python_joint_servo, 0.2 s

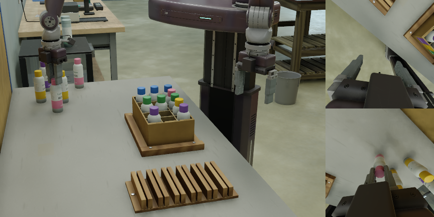R joints 34 53 34 73 -1 21 -42, 406 -421 126, 0 0 -100, 15 -99 0, 27. L joints 33 17 54 110 -16 -1 -26, 264 319 196, 1 0 -100, -15 -99 0, 94. Torso joints 945. Base. Camera 1350 852 625, -72 -58 -37, -63 78 0
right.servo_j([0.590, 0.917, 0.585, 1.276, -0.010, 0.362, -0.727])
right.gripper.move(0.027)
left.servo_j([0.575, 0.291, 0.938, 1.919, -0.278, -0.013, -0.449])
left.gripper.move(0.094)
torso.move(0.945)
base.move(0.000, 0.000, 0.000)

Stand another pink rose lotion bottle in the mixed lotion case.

right.servo_j([0.589, 0.839, 0.586, 1.328, -0.009, 0.386, -0.727])
right.gripper.move(0.001)
left.servo_j([0.577, 0.291, 0.938, 1.920, -0.279, -0.014, -0.450])
